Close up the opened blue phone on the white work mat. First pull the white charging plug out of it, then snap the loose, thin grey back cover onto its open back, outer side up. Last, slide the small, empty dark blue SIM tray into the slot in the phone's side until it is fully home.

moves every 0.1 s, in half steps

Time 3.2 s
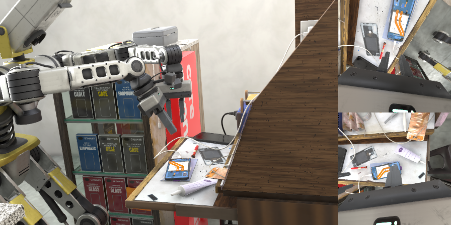C516 R494596538547588496491500400000e406545504 L496600577500600500400500509028e455548637

R500536500e500536500 L500538500e500536500
R500534500e500536500 L500536500e500536500
R500534500e500536500 L500534500e500536500
R500536500e500536500 L500536500e500536500
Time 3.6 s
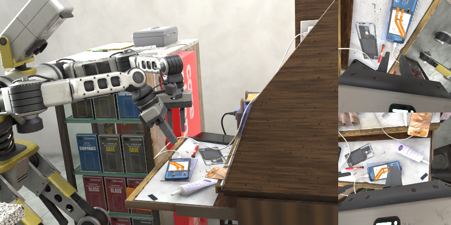C516 R494604538547588496491500400000e406553504 L496608577500600500400500509028e455556637

R500536500e500536500 L500536500e500536500
R500536500e500536500 L500536500e500536500
R500534500e500534500 L500534500e500534500
R500534500e500534500 L500532500e500534500
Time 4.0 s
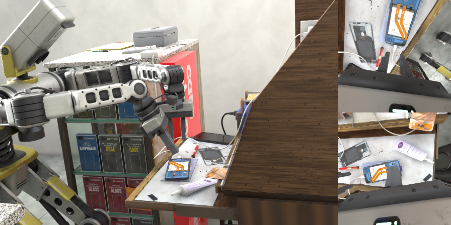C516 R494612538547588496491500400000e406561504 L496616577500600500400500509028e455564637

R500530500e500532500 L500530500e500532500
R500520500e498526500 L500522500e498526500
R500508500e498516500 L500510500e498518498
R500502500 Le498502500
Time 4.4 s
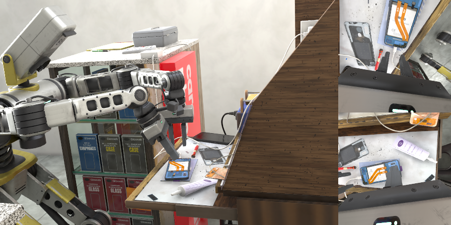C516 R494615538547588496491500400000e406567504 L496620577500600500400500509028e455570637

hold
hold
hold
R500518500 L500516500500500500497
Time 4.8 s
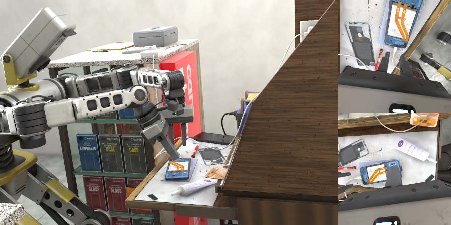C516 R494616538547588496491500400000e406567504 L496620577500600500400500509028e455569637

R500534498 L500530500500500500497
R500548498 L500542500
R500552498 L500544500
R500546500 L500538500
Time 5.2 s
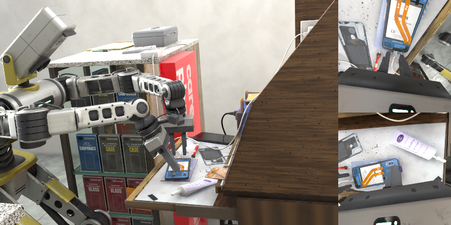C516 R494626538546588496490500400000e406571504 L496629577500600500400500509025e456573637

R500532500 L502526500
R500522502 L500516500
R500520500 L500508500
R500522500
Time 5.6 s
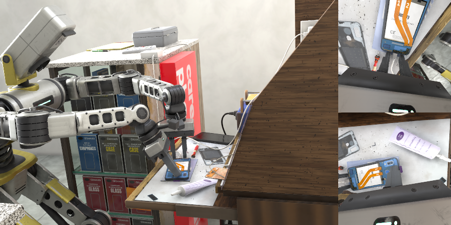C516 R494629538548588496491500400000e406573504 L495631577500600500400500509025e456575638

R500524500
R500524500500500502500
hold
hold
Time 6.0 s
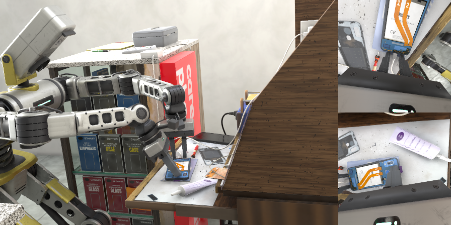C516 R494629538548587495491500400000e406573503 L495631577500600500400500509025e456575638

hold
hold
L502504498
hold
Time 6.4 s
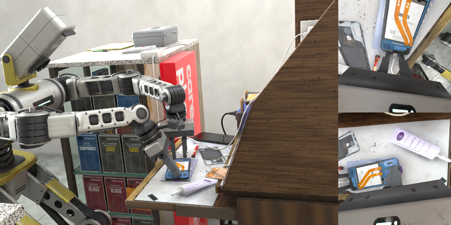C516 R494629538548587495491500400000e406573503 L496631577500600500400500509025e456575637

hold
L502504498500502500475
hold
hold
